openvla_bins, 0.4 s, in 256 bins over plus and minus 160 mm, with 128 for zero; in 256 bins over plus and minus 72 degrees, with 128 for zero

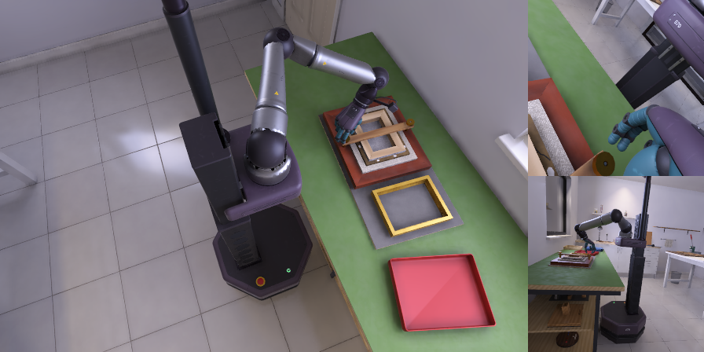R 315 -153 1240, 4 44 90, -72 64 -28, 40, tips 15 19 125, 23 74 125, 6 74 125, -10 40 66, -22 39 60. Base. Camera 1989, -4 -44 -90

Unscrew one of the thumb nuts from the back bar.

129 132 136 128 128 128 107 128 128 128 128 128 128 128 128 128 128 128 128 128 128 128 128 128 128
